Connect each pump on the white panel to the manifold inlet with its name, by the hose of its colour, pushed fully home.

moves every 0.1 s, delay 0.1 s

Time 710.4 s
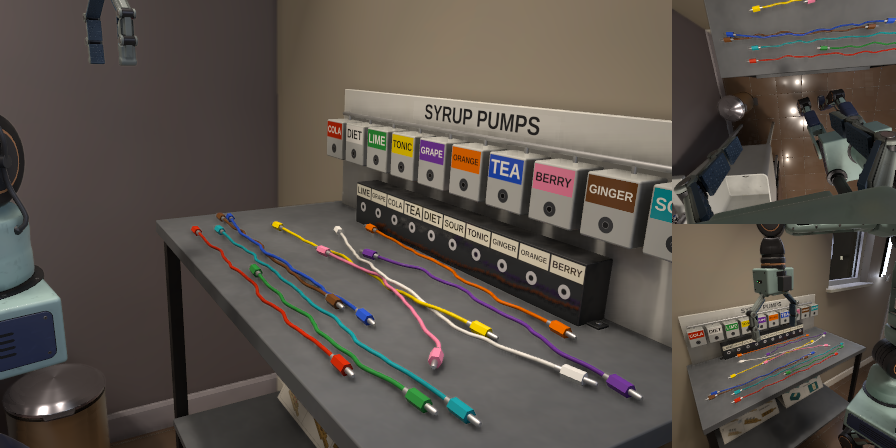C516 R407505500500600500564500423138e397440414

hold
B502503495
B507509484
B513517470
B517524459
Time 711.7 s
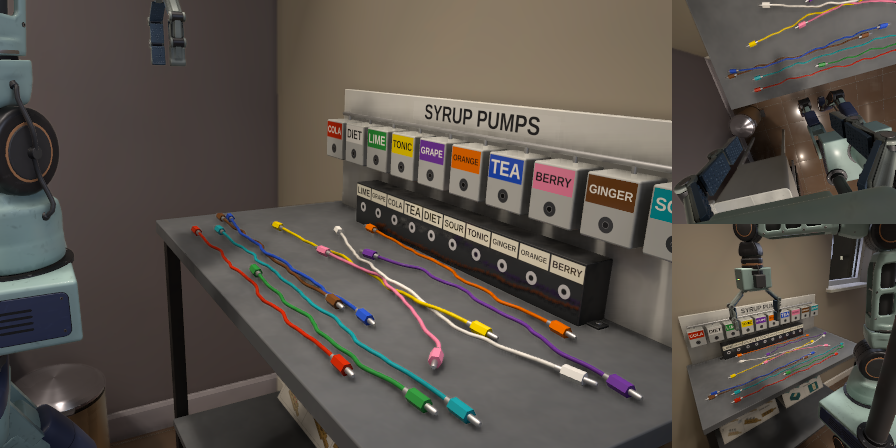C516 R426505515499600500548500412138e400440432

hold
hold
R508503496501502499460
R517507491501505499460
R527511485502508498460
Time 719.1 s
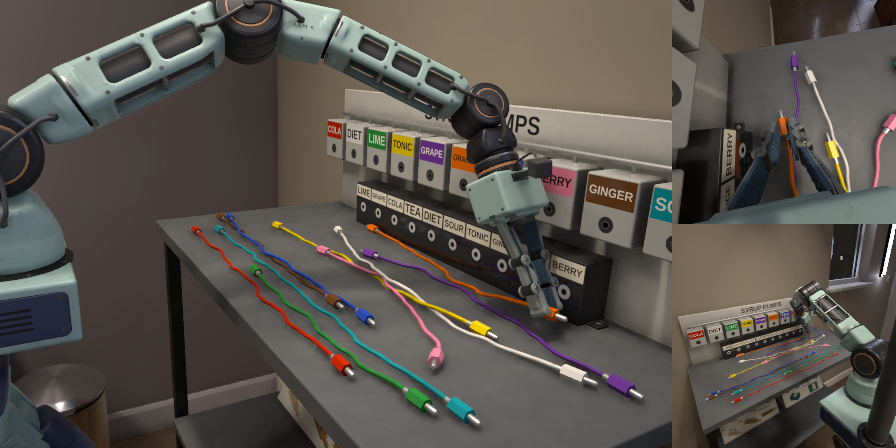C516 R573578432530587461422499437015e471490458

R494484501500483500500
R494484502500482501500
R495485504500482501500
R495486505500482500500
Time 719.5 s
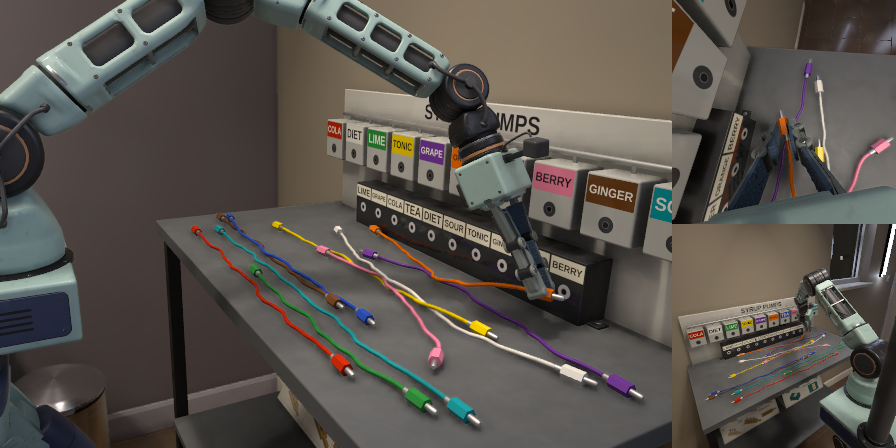C516 R571572432539587471442499419015e464477454

R495487507500482500500
R494489508501482500500
R494492510501483500500
R493496512500482500500
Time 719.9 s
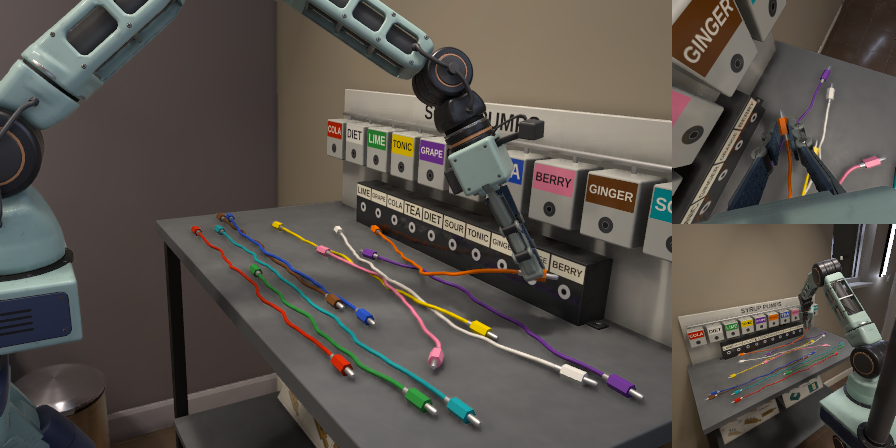C516 R569566436546587483466500406015e458467447

R492498513500482501500
R492500512500482501500
R493501512501482500500
R493504512501482500500
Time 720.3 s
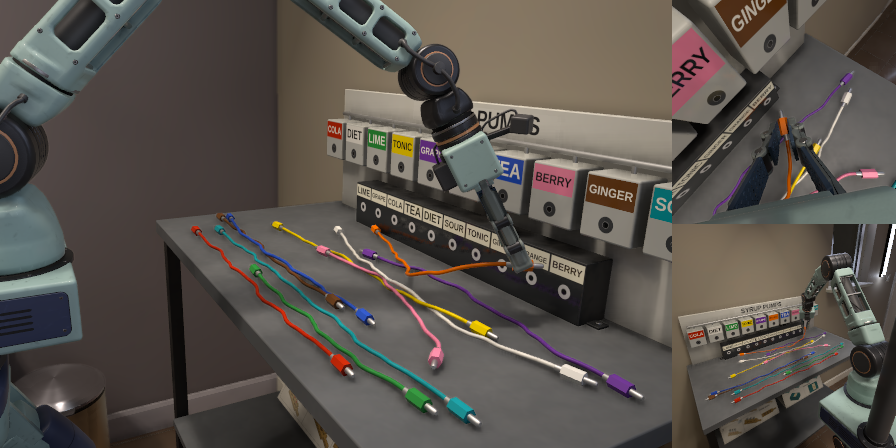C516 R565566441549587495492499400015e455462439

R494505512501482500500
R495508511501482500500
R495511509500482500500
R497513507500482500500
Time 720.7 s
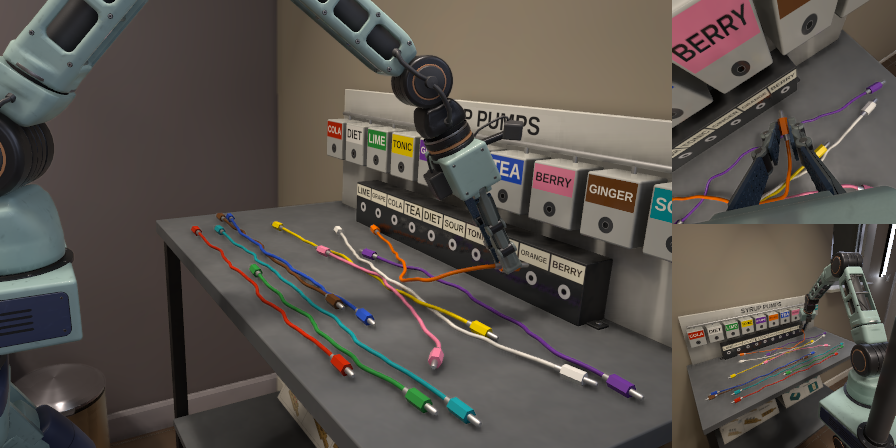C516 R563568446549587509519500402015e456461429

R500514507501483501500
R504513507501485500500
R506512507501487500500
R507509506500492500500
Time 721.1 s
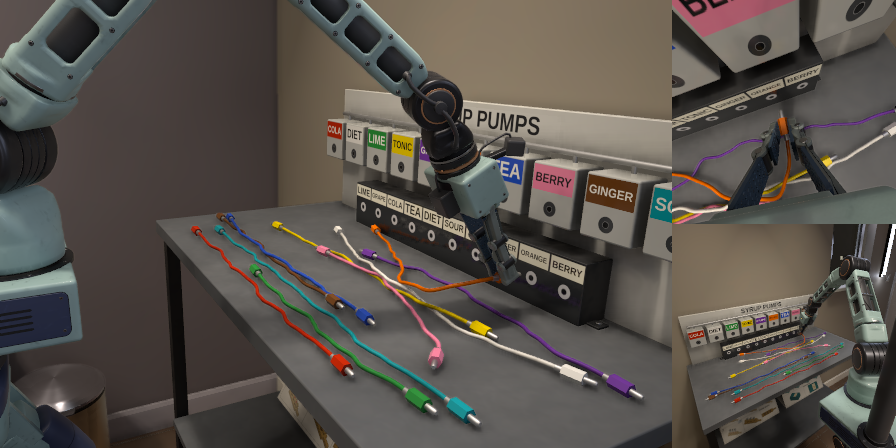C516 R564574449545587521542500409015e460465418

R506507504
R503504504
R502502502
hold
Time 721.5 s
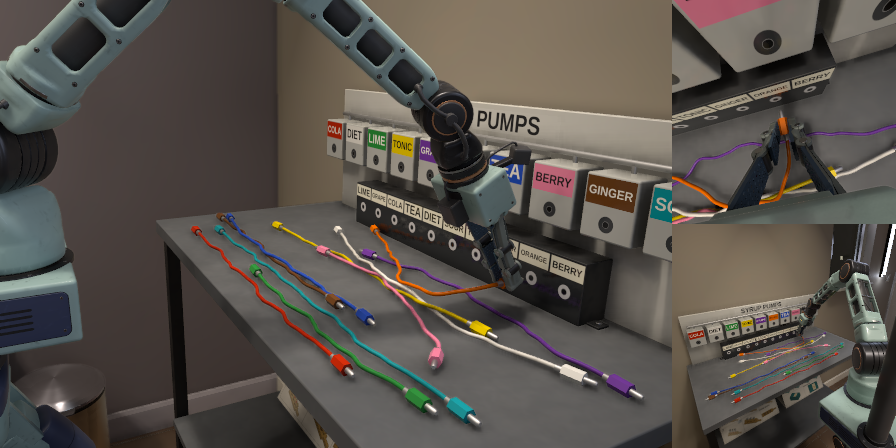C516 R566576451544587523547500412015e464469416

hold
hold
R502500502500498500500
R505501504500497500500
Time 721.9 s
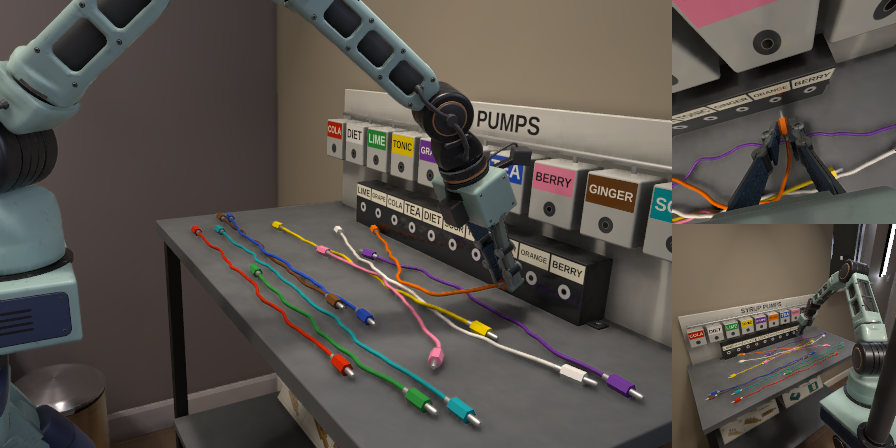C516 R566577451544587523547500412015e464469416

R507501505500498500500
R507500505500498499500
R506501504
R505500503
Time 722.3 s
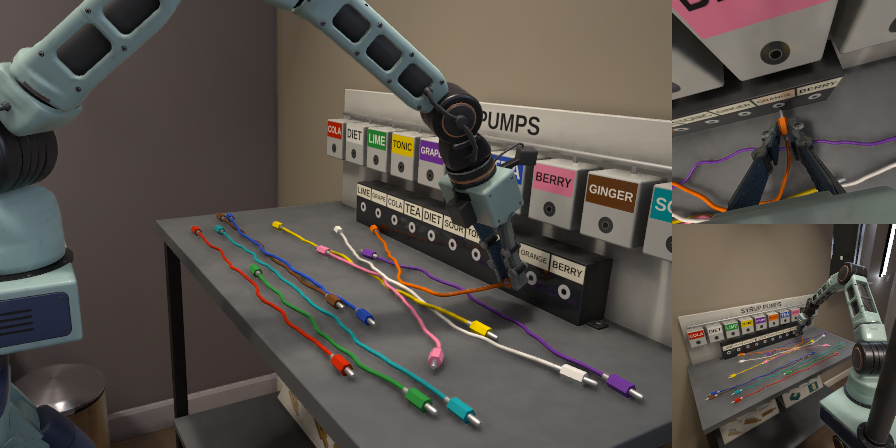C516 R569577453543587525550500413015e466471416

R505500503
R505500504
R506500504
R507500504
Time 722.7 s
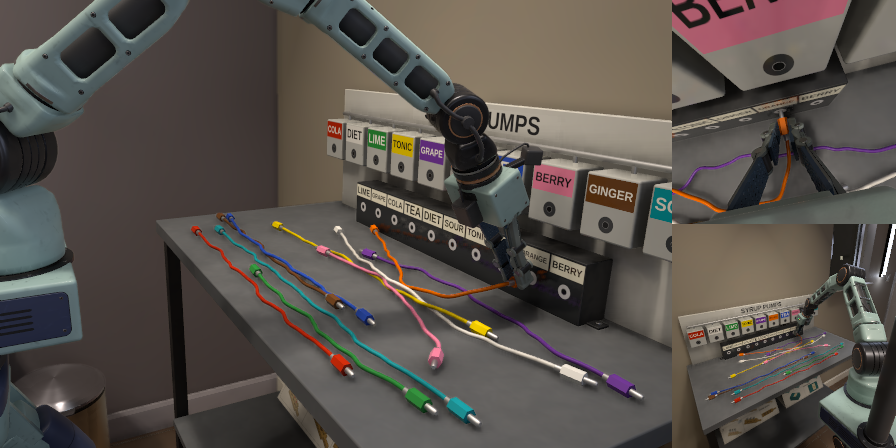C516 R571577455543587525550500413015e468473417

R509499505
R511499506
R513499507
R514498508
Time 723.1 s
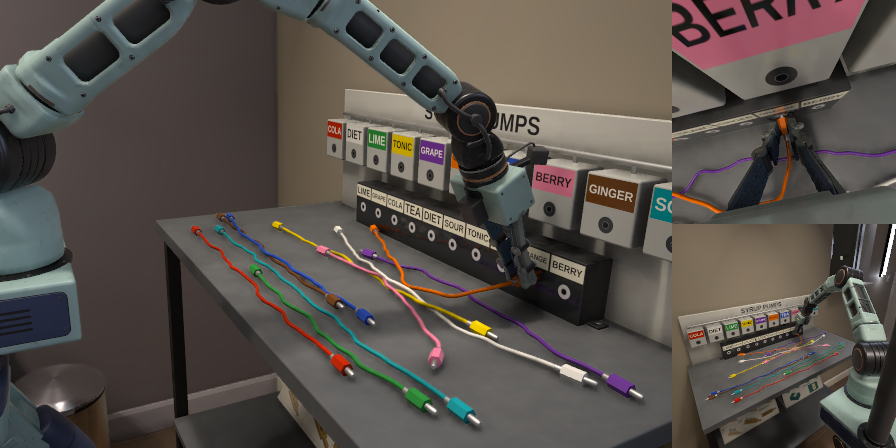C516 R573577455542587525550500414015e469475418

R517498509
R519498510
R517499509
R515499508
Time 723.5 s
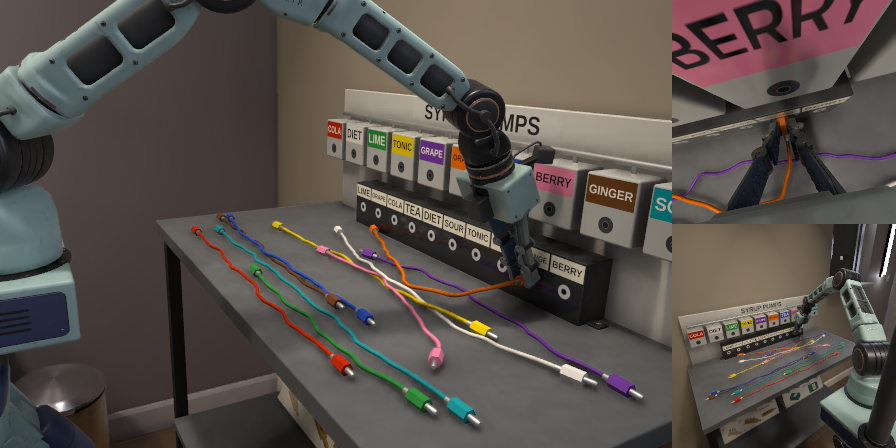C516 R574577456540589524550501414016e471477420

R510499505
R505500502
R502500501
R501500501
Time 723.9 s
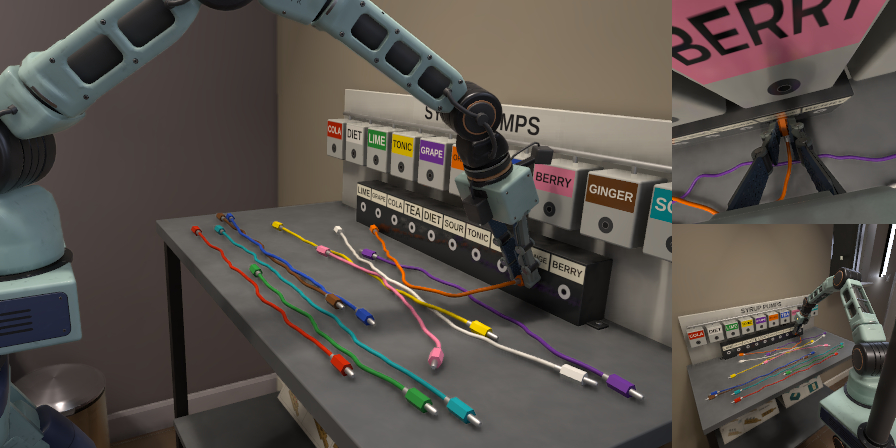C516 R575577456542587524550500413015e470476420

hold
hold
R501499500501500499511
R499498499
R495493498
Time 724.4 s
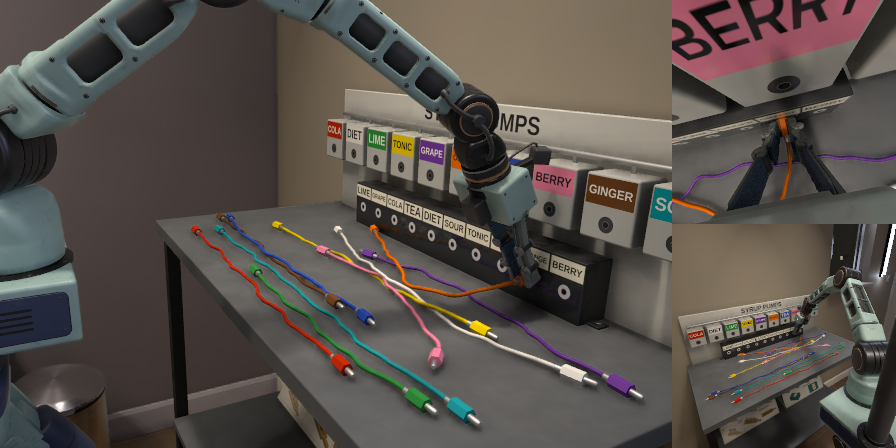C516 R574577456543587525550500413016e470476419

R489487498500499500500
R483481504500496500500
R478478513500492500500
R476482526500488501500
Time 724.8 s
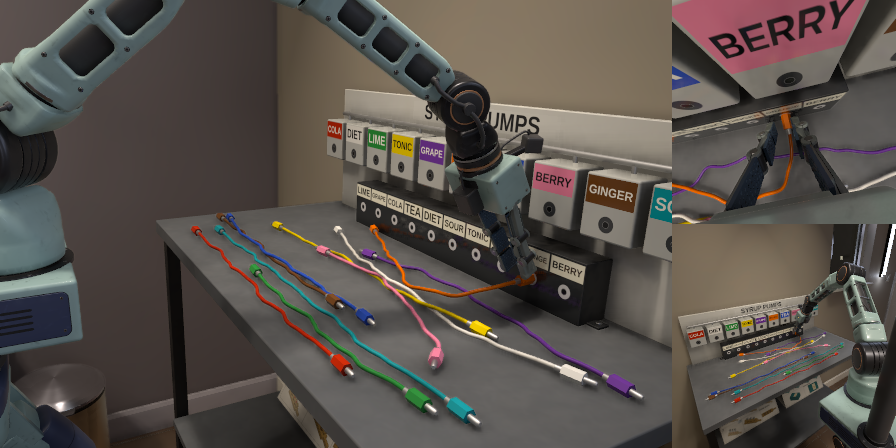C516 R570572457543586526552500415027e466471417

R476488538500484501500
R476494543500482500500
R476497542500482500500
R475499543500482501500
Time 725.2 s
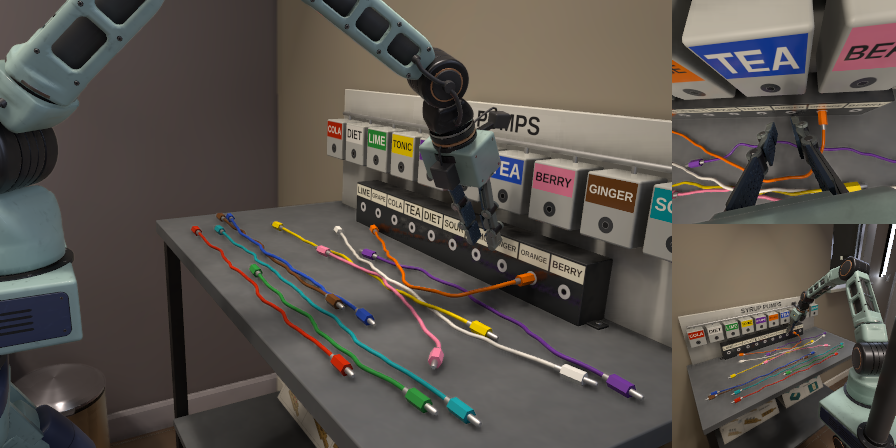C516 R560566471537586535570500428027e462467417

R476500544500482501500
R476500544500482500500
R476500543501482500500
R475501545501482500500
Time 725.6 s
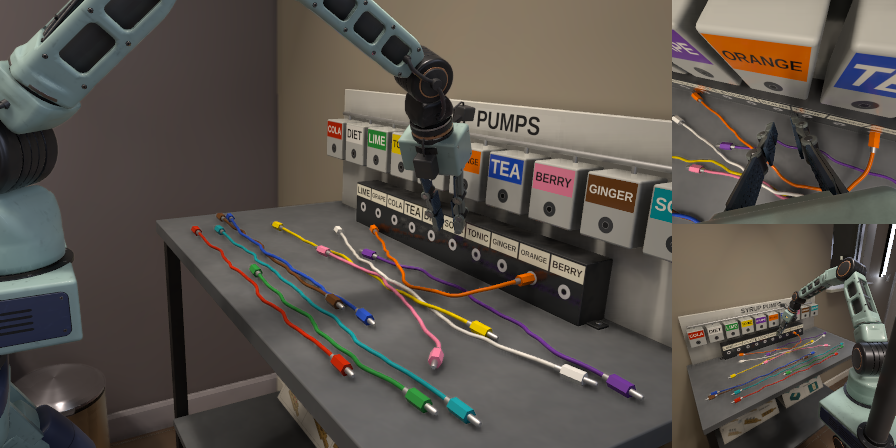C516 R549566490526587543586499449027e464468420

R477501543500482500500
R475502545500482500500
R476504544500482500500
R477507542500482500500
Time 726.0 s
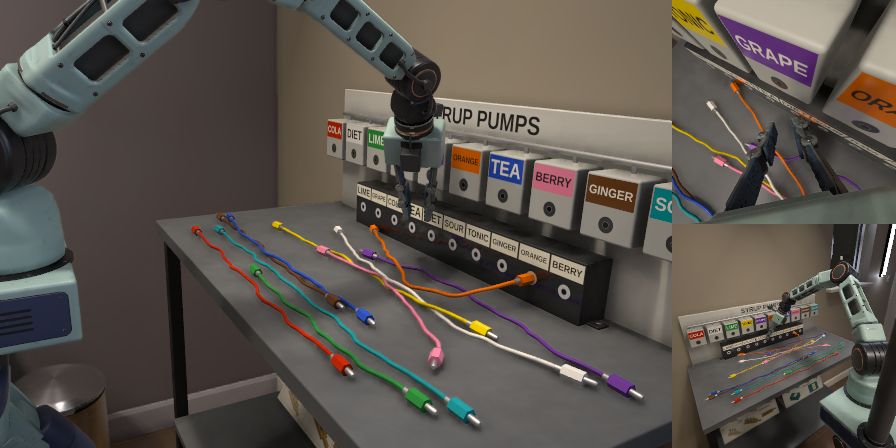C516 R539566510513587548597499475027e467472425

R477511543501482500500
R481518535501484500500
R486522525500487500500
R493520513500492500500
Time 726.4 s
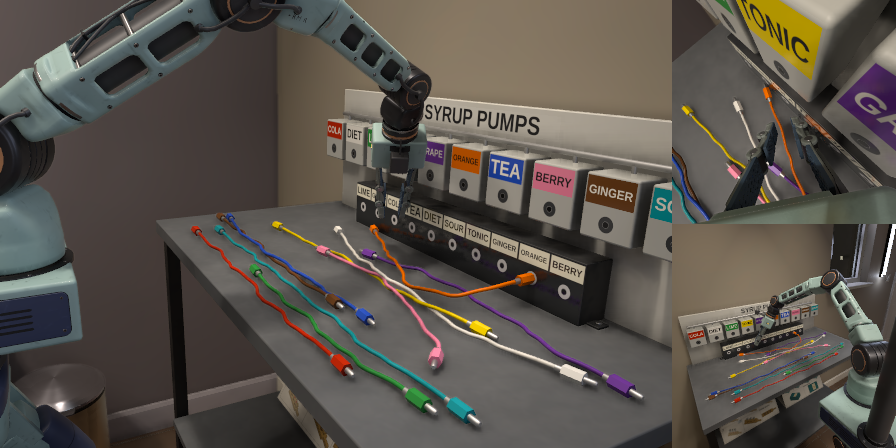C516 R530571528500587550600500501027e473481433

R497516506500496500500
R500509501
R500504500
R501501500501500500500
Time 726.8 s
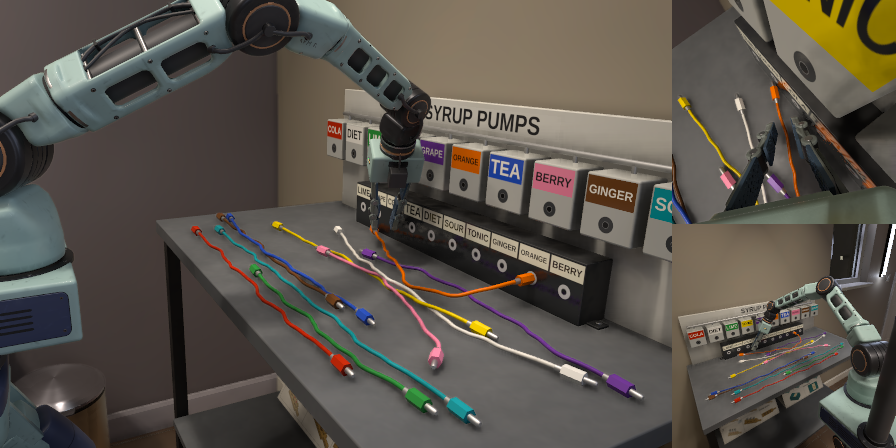C516 R528578531495587549600500509027e476486437

hold
R500500500500500500500
hold
R500501500500500500495
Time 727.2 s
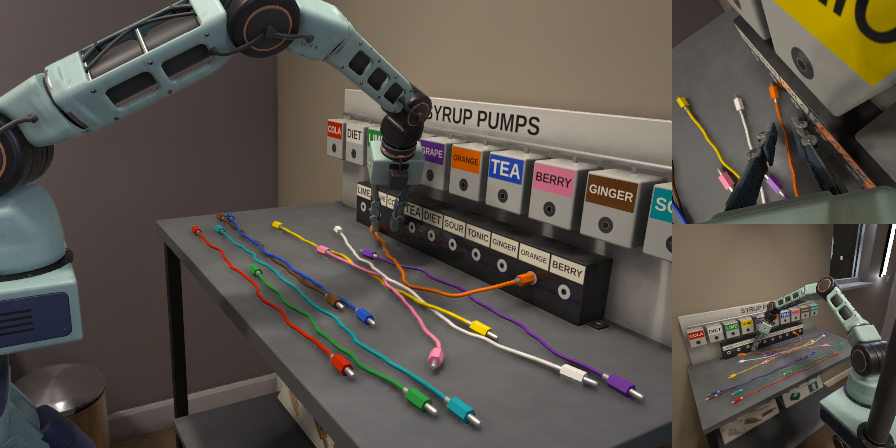C516 R528578531495586550600500509027e476487436

R500505499
R500509499
R499512500
R499514500
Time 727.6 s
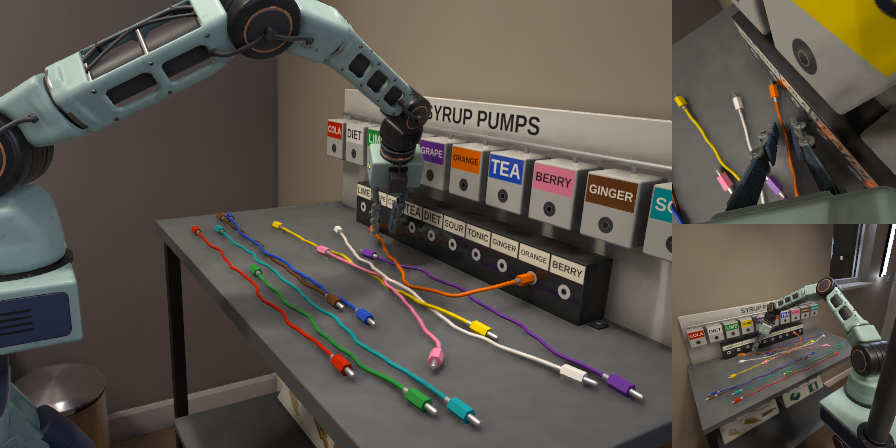C516 R528580531495586550600500509022e476488436

R499513500
R499509500
R499505500
hold
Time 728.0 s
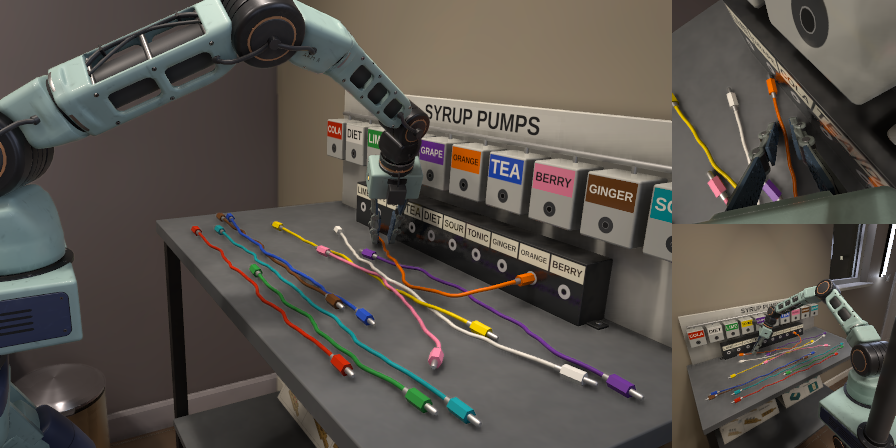C516 R528585531495586550600500509022e478490436

hold
R500501500500500500490
R500501500500500500490
R500501500500500500490
R500500500500500500484
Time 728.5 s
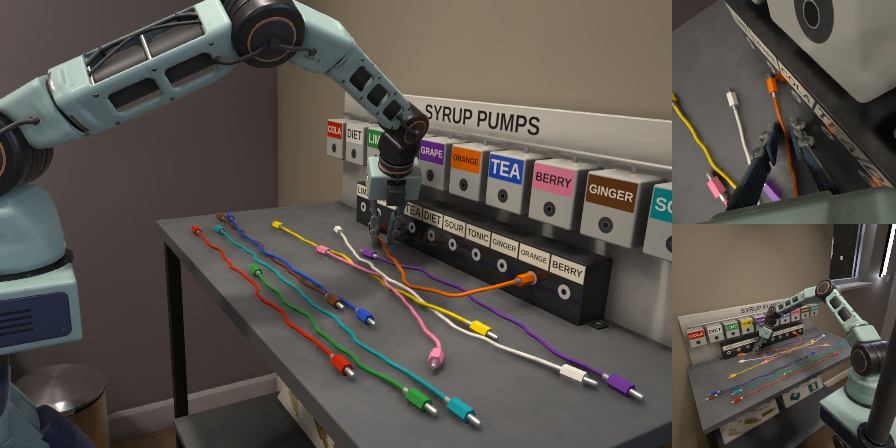C516 R527586531495586550600500509016e478490436

R500500500
hold
hold
hold
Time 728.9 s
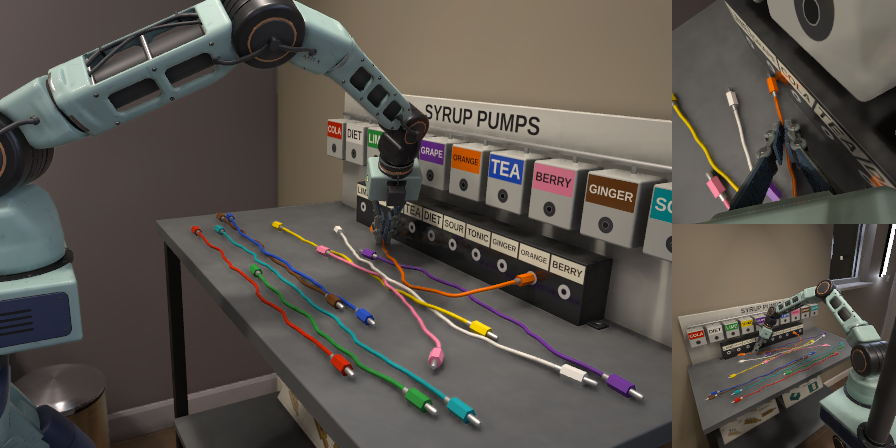C516 R527586531495586550600500509005e478490436

R500499500
R500497497
R499495493
R499494487
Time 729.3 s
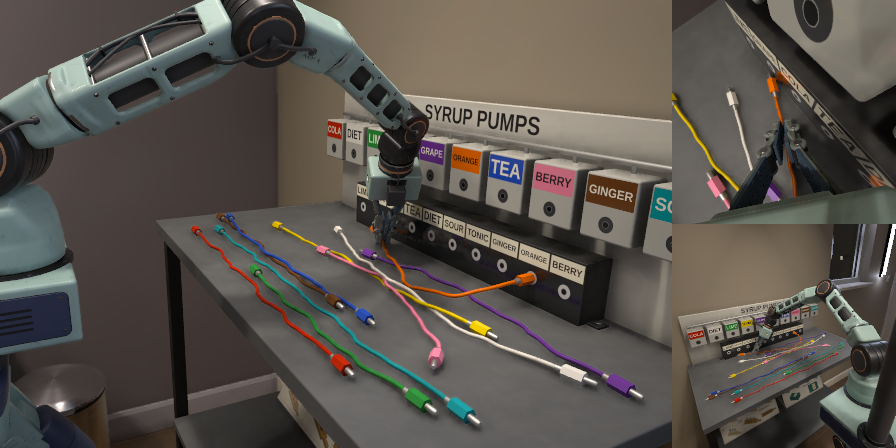C516 R527585531495586550600500509004e478490436

R498495482
R498498479
R498500480
R498503487
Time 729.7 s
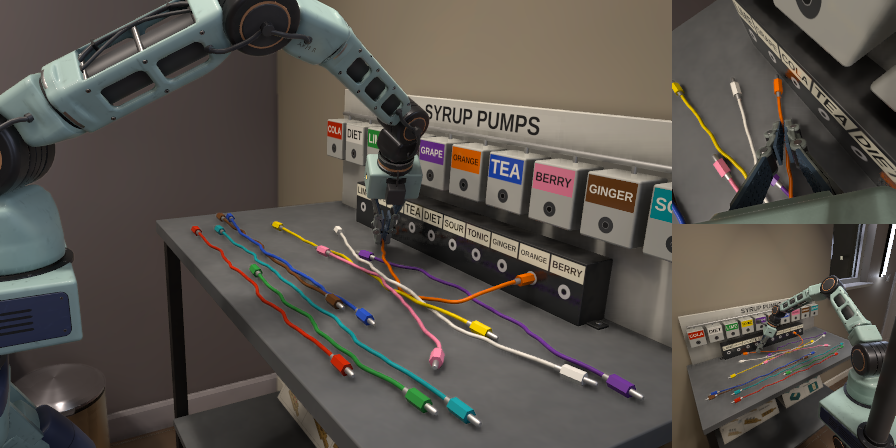C516 R527584524496586550600499509004e476486430

R499504492
R499503496
hold
hold
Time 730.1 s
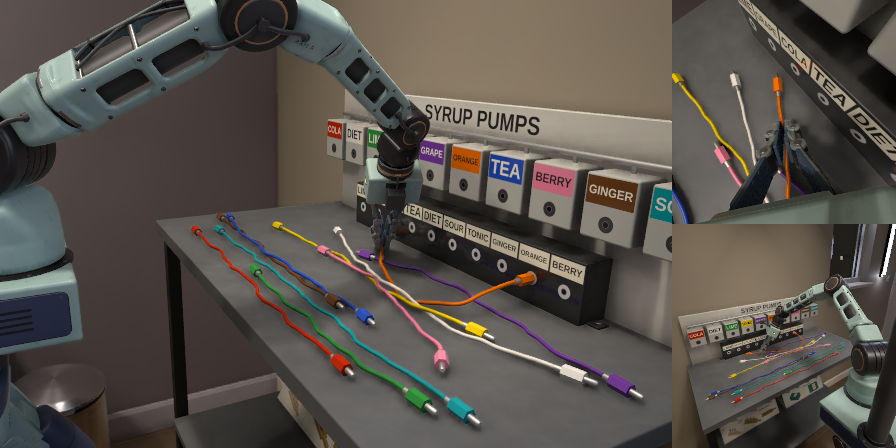C516 R526585519495586550600500509004e476485427

hold
R500500500500500500539
hold
hold
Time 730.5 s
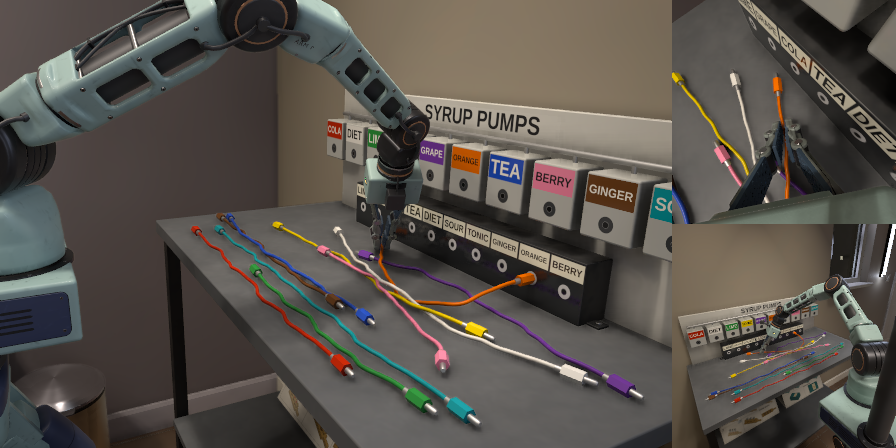C516 R526585519495586550600500509008e476485427

hold
hold
hold
hold
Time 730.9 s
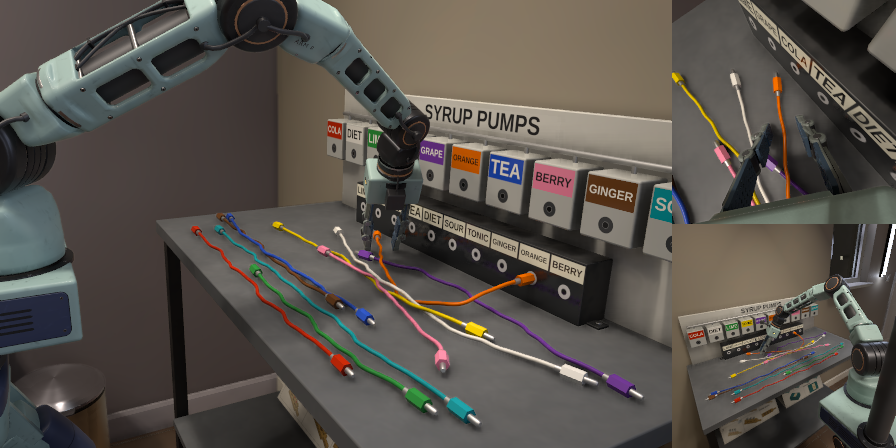C516 R526585519495586550600500509044e476485427

hold
R500497500
R500491500
R500484500
R501478500e495492497
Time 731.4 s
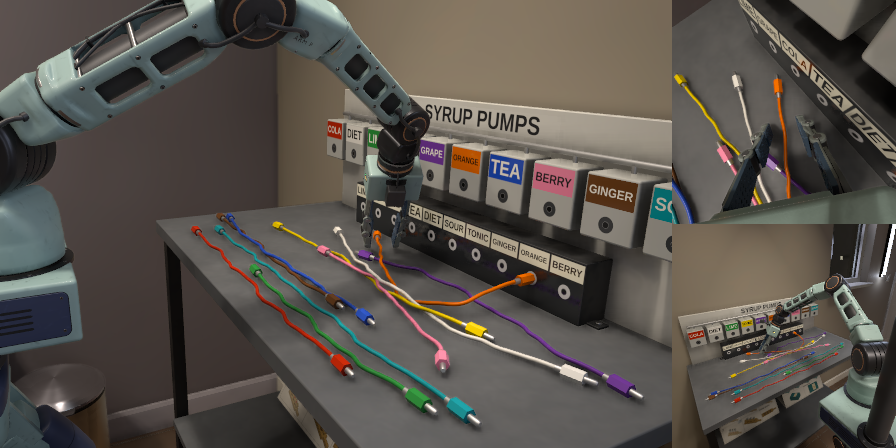C516 R526582519495586550600500509044e476484427

R501478500e495493497
R500483500e496494499
R499490501e497495500
R499497500e500498500
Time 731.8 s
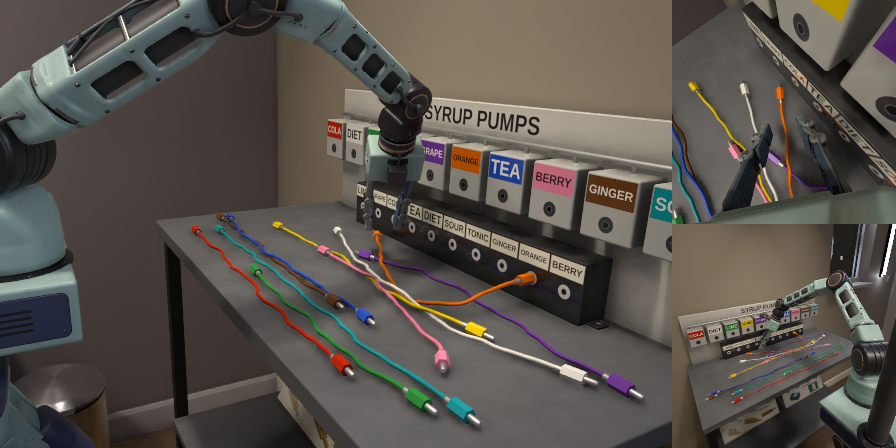C516 R526574519496586550600500509044e473481426

R500500500
hold
hold
R498498508500502499483
R496496516500504498500
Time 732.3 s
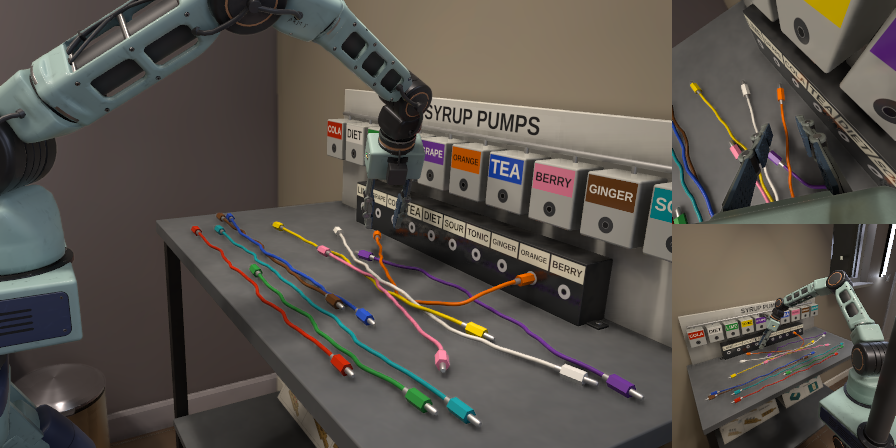C516 R526574519495586550600500509044e473480426

R493496525500506498500
R493497529500507497500
R494499525500506497500
R496499517500504498500
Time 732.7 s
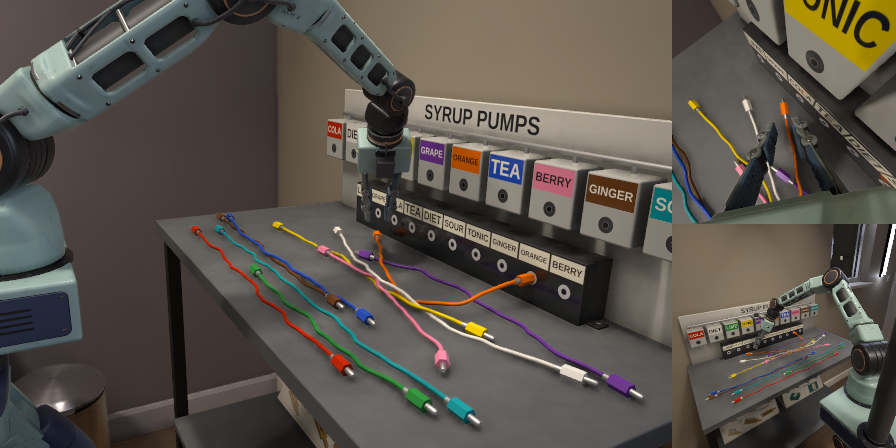C516 R524572529502586550600497501027e470477433

R498500508500503499500
R500500504
hold
hold
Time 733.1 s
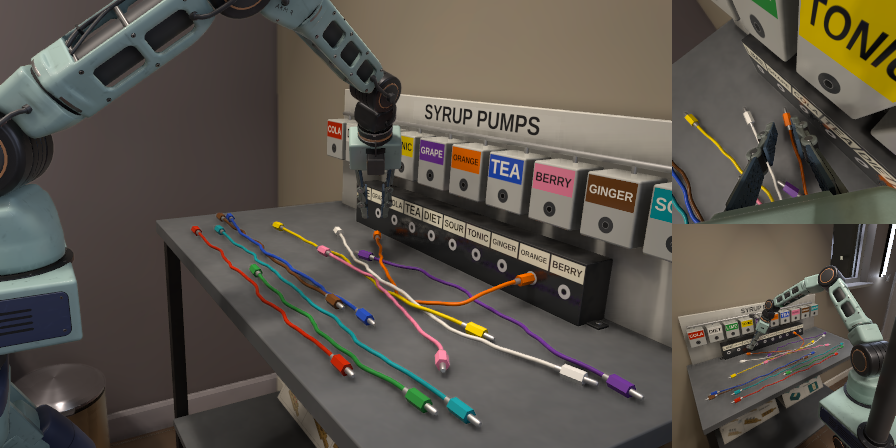C516 R523572534506586550600495497027e469476437

hold
R502506505499500500497
R504513511498500501500
R504521512497499501500
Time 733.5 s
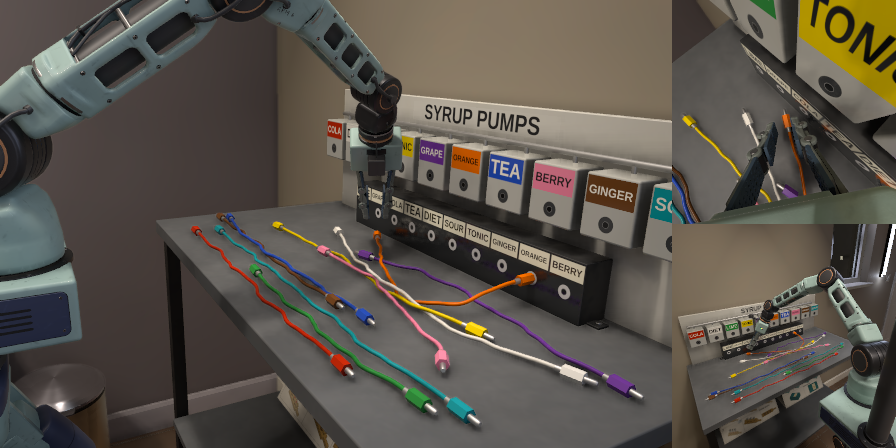C516 R523574536506587549600495497023e469477438

R503524510
R502522505499500500500
R501517502
R500511500
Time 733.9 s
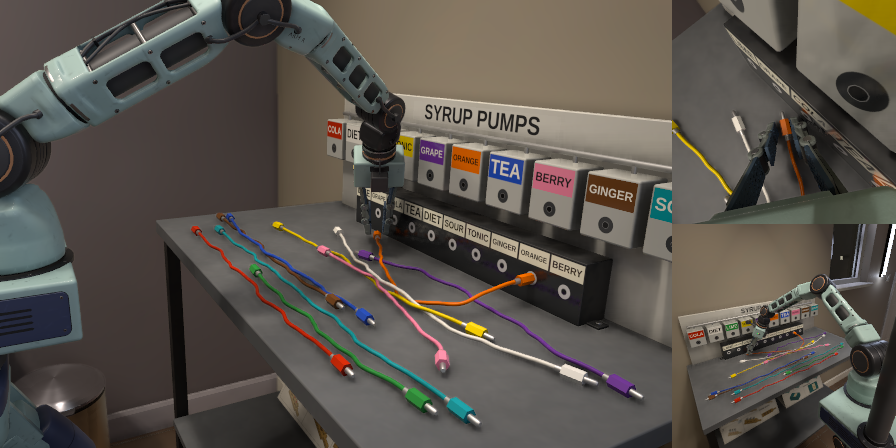C516 R525583539505588547600496498024e472484444

R500506500500500500500
R500503500500500503500
R501501500500500505500
R501501500500500504500
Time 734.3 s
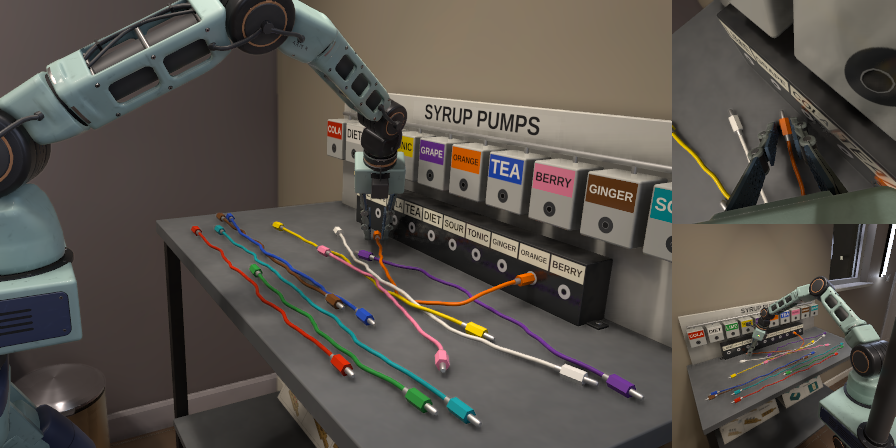C516 R525586539502588547600499498024e474486445

hold
R500501500
R500501500500500500476
hold
hold
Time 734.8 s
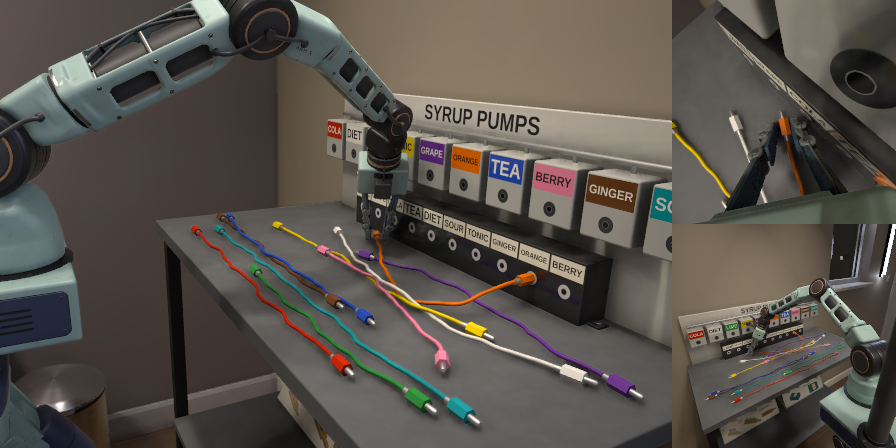C516 R525586539500588547600501498023e475488445

hold
hold
hold
hold
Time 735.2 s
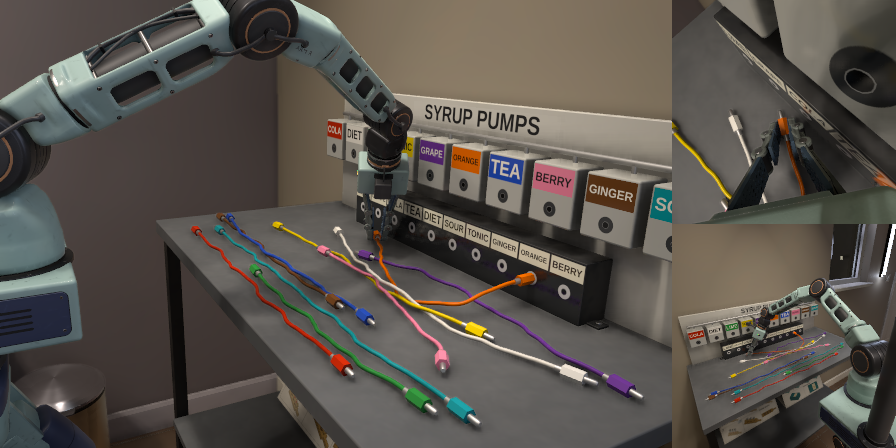C516 R525586539500588547600501498015e475488445

hold
R497493498500501500500
R495483496500502500500
R494471493500507500500
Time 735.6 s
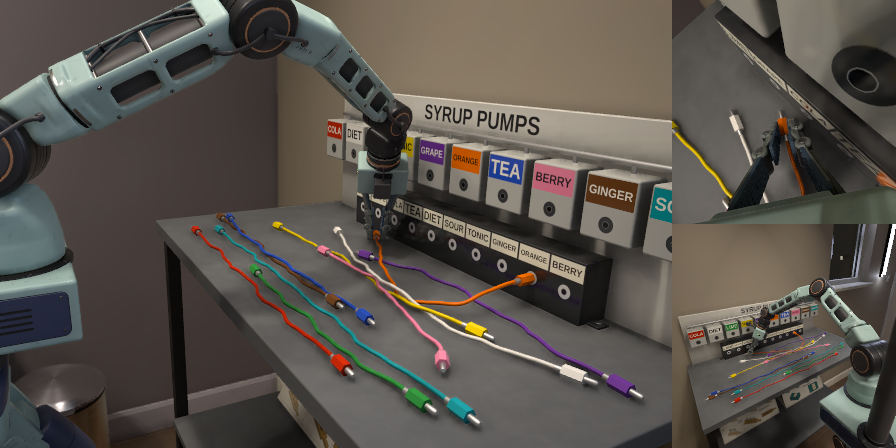C516 R524585539500588547600501497014e474487444

R494463491500512500500
R496454489501515500500
R499451488500516500500
R502450487500518500500
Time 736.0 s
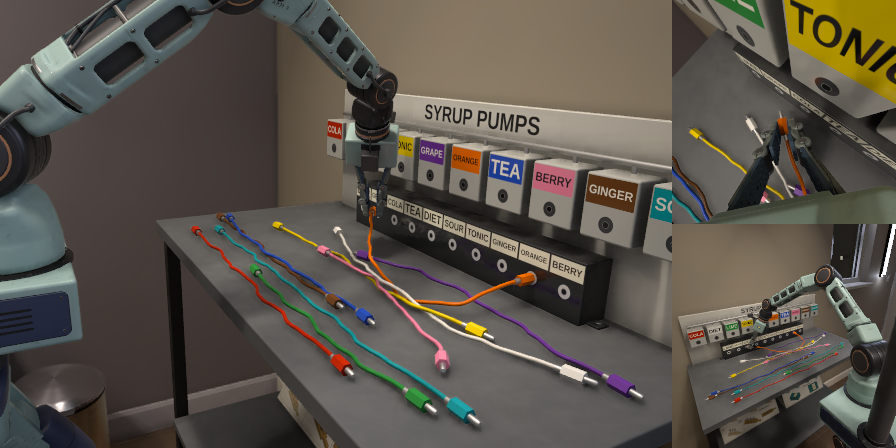C516 R522569535508588547598501481013e465472441

R504450486500518500500
R508454481500518500500
R512459474500518500500
R516470467501518500500
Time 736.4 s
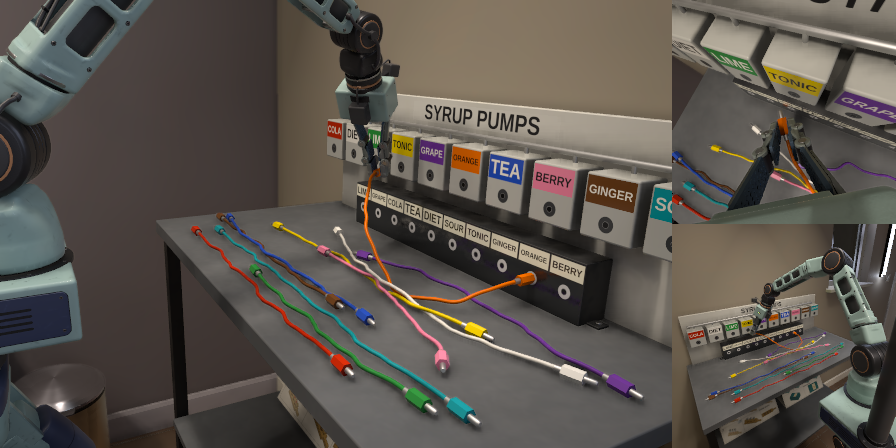C516 R523548528521588543589501455013e451458439

R519482460500518499500
R522493455500518499500
R522499454500518499500
R523504453500518500500
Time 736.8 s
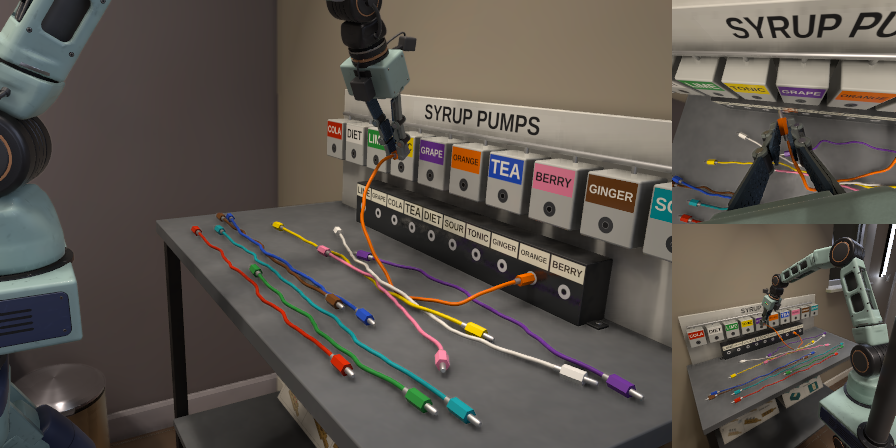C516 R531539512533587537574501433013e442452435

R522507456500518500500
R522514465499516499500
R521517476499513499500
R517516489500508499500
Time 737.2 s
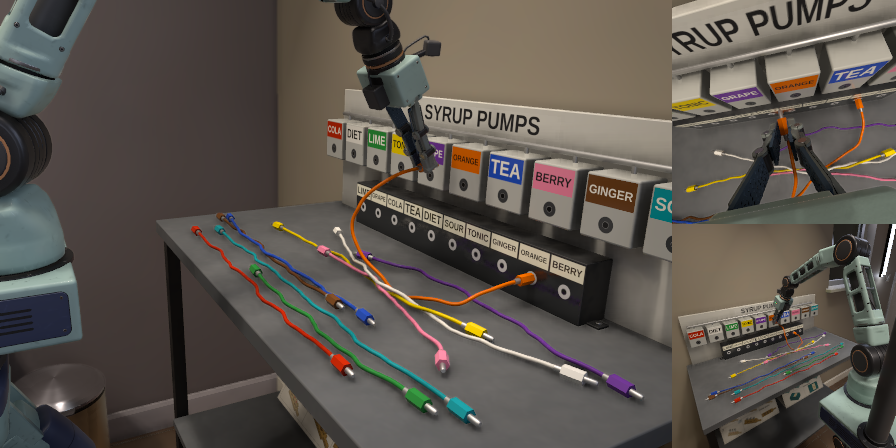C516 R540542493542587527554501416013e440451433

R512511498
R506506501
R503503502499500500500
hold
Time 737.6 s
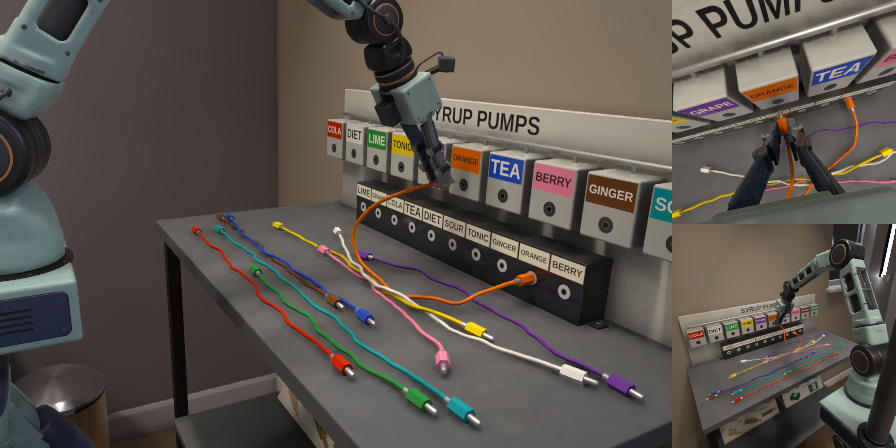C516 R546547490544586524548500412013e444453435

hold
hold
R502501502500500501500
R505503504499500502500e510507500
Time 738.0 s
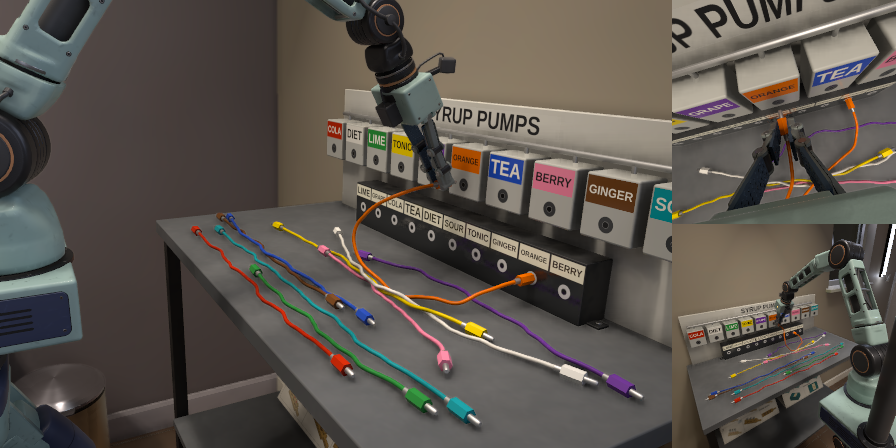C516 R546547490544587524548500412013e444453436

R506504504499500503500
R506503503499500502500
R505500504
R505500503
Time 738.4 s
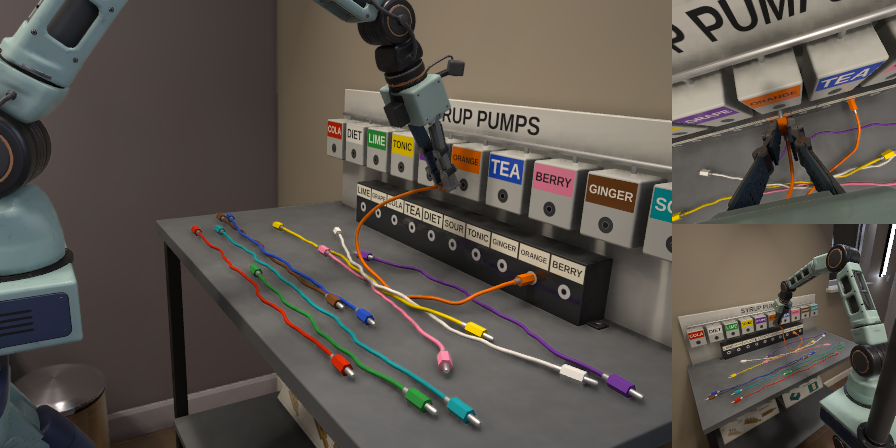C516 R549549492541588522548500412013e448456436

R505500503
R505500503
R506500504
R508500505
